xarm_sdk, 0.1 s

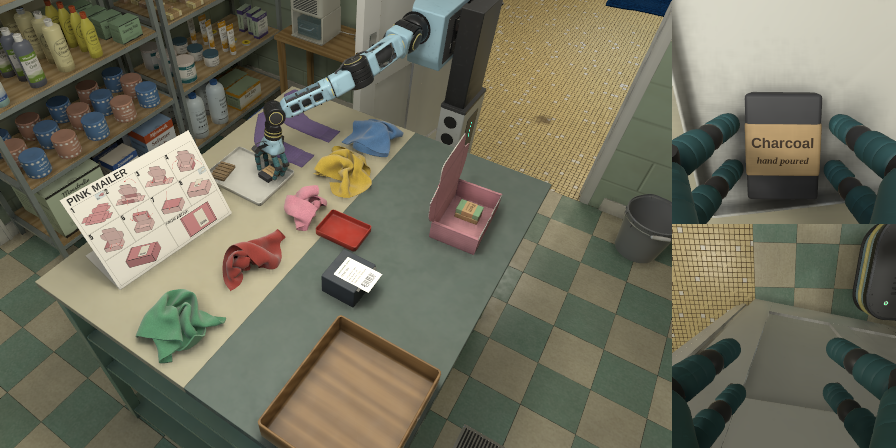R 81 -585 72, 0 0 -100, -5 100 0, 57, tips 18 -37 131, 19 36 131, -19 37 131, -19 -37 131. L 266 793 26, 2 19 -98, 99 -12 0, 60, tips 19 38 131, 19 -38 131, -19 -38 131, -19 38 131. Base. Camera -701 1825 1233, 38 -57 -73, -83 -56 1
right.set_servo_cartesian([80.6, -585.4, 72.2, -179.9, 0.1, -177.2])
right.set_gripper_position(436)
right.move_thumb(18.4, -37.0, 131.4)
right.move_index(18.6, 36.4, 130.6)
right.move_middle(-18.6, 37.0, 131.3)
right.move_ring(-18.6, -36.6, 131.3)
left.set_servo_cartesian([265.6, 793.3, 25.6, 180.0, -10.8, 83.2])
left.set_gripper_position(456)
left.move_thumb(18.6, 38.2, 131.2)
left.move_index(18.6, -38.0, 131.3)
left.move_middle(-18.6, -38.2, 130.7)
left.move_ring(-18.6, 37.9, 130.7)
base.move(0.0, 0.0, 0.0)

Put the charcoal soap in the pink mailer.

right.set_servo_cartesian([80.4, -585.6, 72.1, -179.9, 0.1, -177.2])
right.set_gripper_position(437)
right.move_thumb(18.4, -36.8, 131.4)
right.move_index(18.6, 36.6, 130.7)
right.move_middle(-18.6, 36.7, 131.3)
right.move_ring(-18.6, -36.5, 131.3)
left.set_servo_cartesian([264.0, 793.3, 24.1, 180.0, -10.2, 83.1])
left.set_gripper_position(460)
left.move_thumb(18.6, 38.3, 131.2)
left.move_index(18.6, -38.3, 131.3)
left.move_middle(-18.6, -37.8, 130.7)
left.move_ring(-18.6, 37.6, 130.7)
